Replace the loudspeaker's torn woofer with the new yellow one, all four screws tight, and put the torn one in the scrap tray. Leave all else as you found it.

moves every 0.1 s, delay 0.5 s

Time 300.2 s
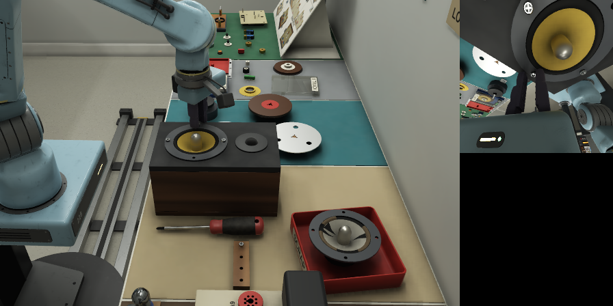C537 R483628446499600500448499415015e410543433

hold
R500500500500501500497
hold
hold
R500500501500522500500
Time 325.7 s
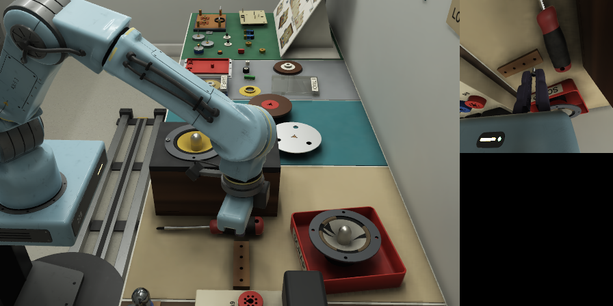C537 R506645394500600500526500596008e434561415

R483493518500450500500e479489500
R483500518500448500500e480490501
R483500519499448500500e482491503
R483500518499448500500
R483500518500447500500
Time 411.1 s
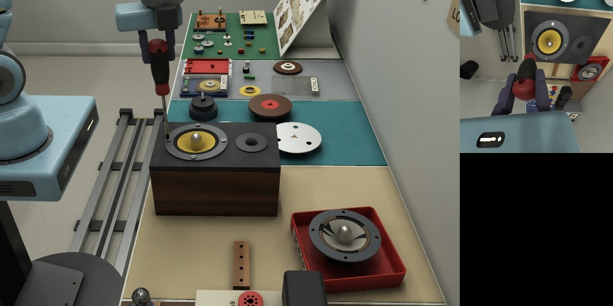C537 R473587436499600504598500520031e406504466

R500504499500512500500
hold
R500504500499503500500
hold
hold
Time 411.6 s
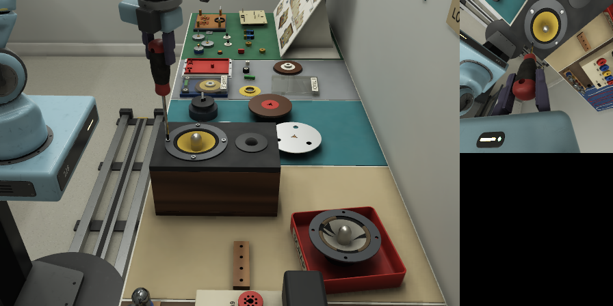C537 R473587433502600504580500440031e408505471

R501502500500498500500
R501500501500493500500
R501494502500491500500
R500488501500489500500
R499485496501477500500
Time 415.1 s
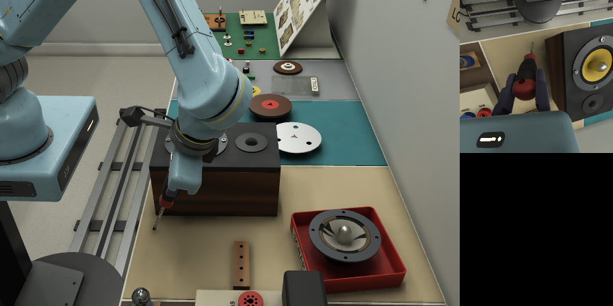C537 R477621399463590524499474597031e453532441

R524510503500502494500
R528515503500502491500
R528519504499502490500
R525521505499502490500
R524524506499502490500
R522526506499502491500
R520526507499501491500e510511503
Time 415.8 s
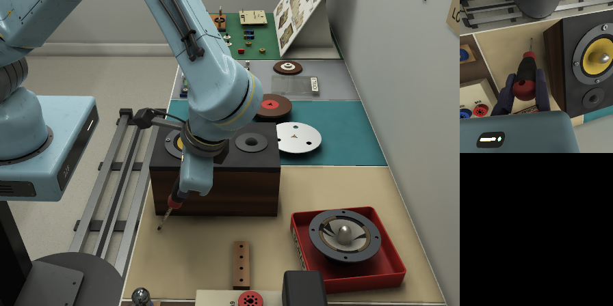C537 R483623400465591525500474596031e455535440

R518527507499501490500e510511503
R516528507500502490500
R514529507500502491500
R512530507500502491500
R510528507499502491500
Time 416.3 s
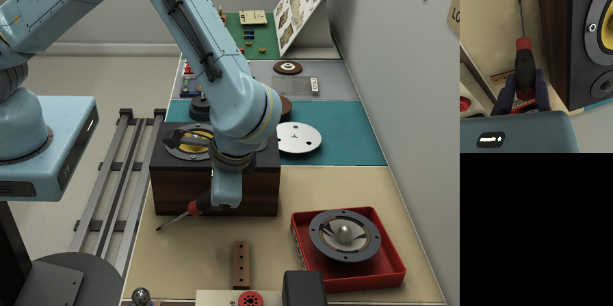C537 R496633402479594526500474596032e460541439

R507522505499502493500
R504515504500501494500
hold
R501503501
hold
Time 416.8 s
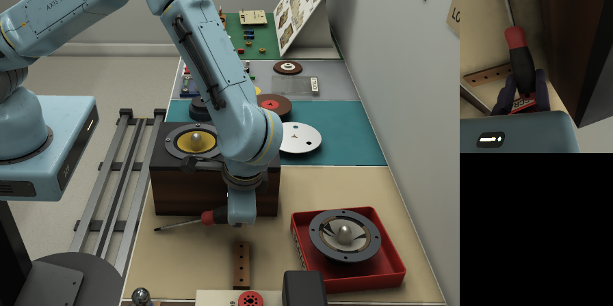C537 R504647406492596526499474596032e465547439

hold
hold
R501504501
R502506502
R502507502
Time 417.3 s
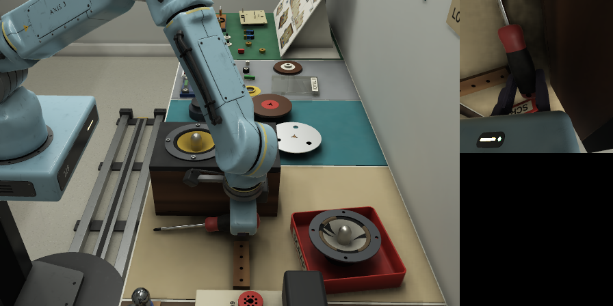C537 R506653408498597526499474597031e466549439

R502506502
R501506502
R501507502
R501507502
R502507502
R500500500500500500500
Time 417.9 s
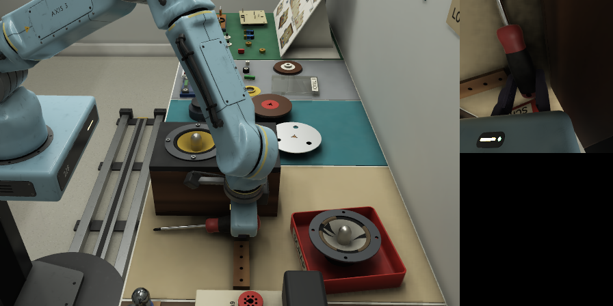C537 R506655408498597526500474597031e467550439

R500500500500500499500
hold
R500500500
hold
hold
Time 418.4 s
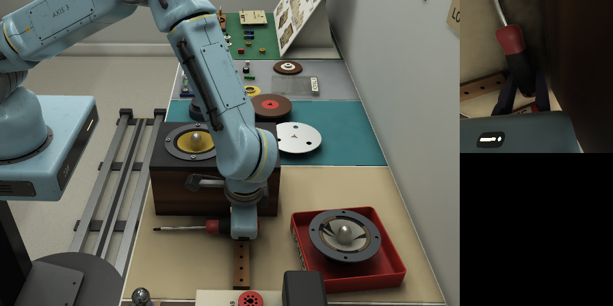C537 R506657409498597525500475597031e467552439

R501500500500500499510
R501500500500500499507
hold
hold
hold
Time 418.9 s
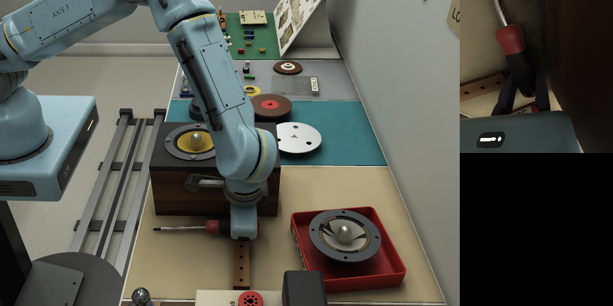C537 R506657409499597525500475597031e467551439

hold
R500500501
hold
R500500502
hold
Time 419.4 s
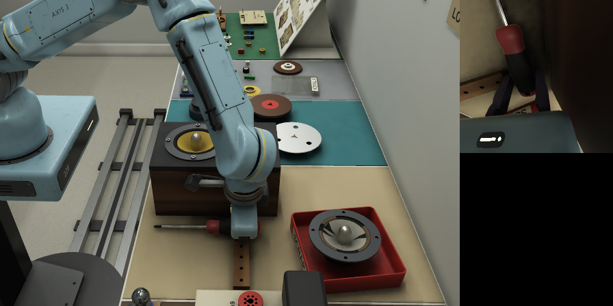C537 R506657409499597525500475597037e467551439

hold
hold
R500493498
R500485496
R500475494
R500467493498500499500
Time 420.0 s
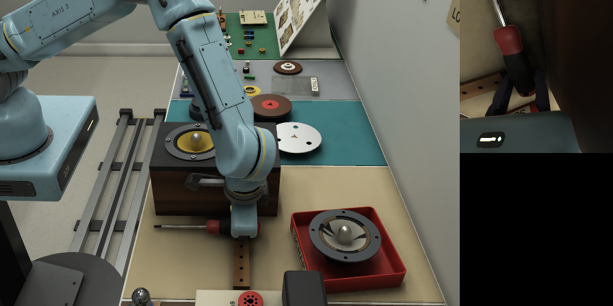C537 R506657409499597525499475597038e467551439

R499460492492500500500
R497456493486500499534
R496453493482500496500
R493453491481500491500e473466534
R492459491483501486500
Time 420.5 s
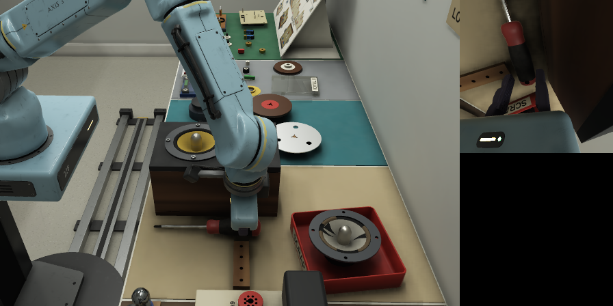C537 R506649408500597525499475597038e465547439

R492468492486501482500
R491471491488500480500
R492474492490500481500
R494480494492500485500
R496487495495500490500
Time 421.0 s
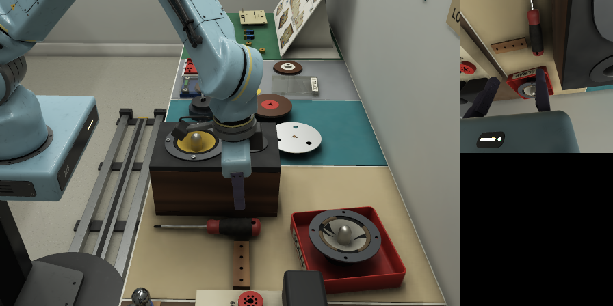C537 R504625403510599497499503600071e454531452

R498494498497500495500
hold
hold
hold
R500500499
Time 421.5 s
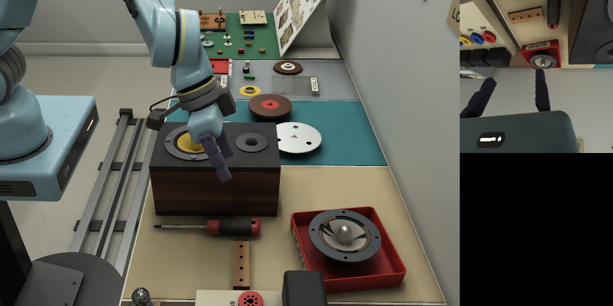C537 R500612399540589479504521598072e434516453

hold
hold
hold
hold
hold
hold
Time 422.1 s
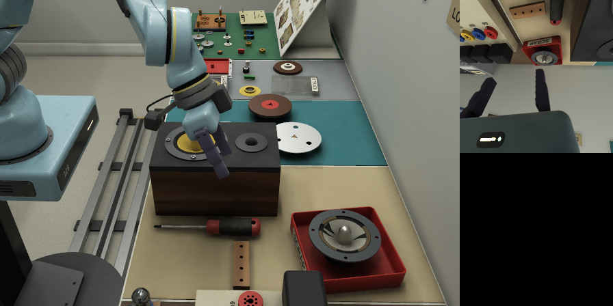C537 R500611399542588478504523597072e431514452

hold
hold
hold
hold
hold
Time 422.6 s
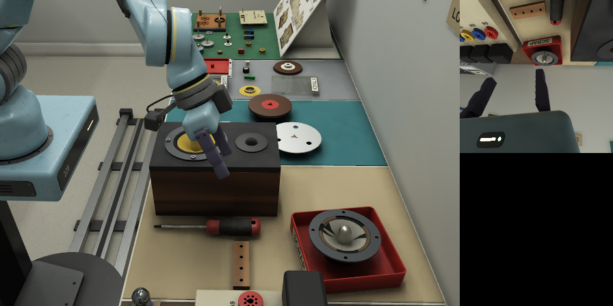C537 R500611399542588478504523597072e431514452

hold
hold
hold
hold
hold
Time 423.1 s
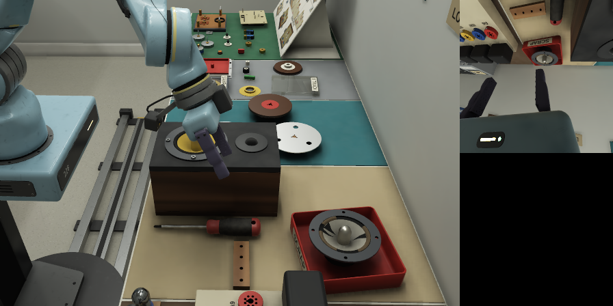C537 R500611399542588478504523597072e431514452

done
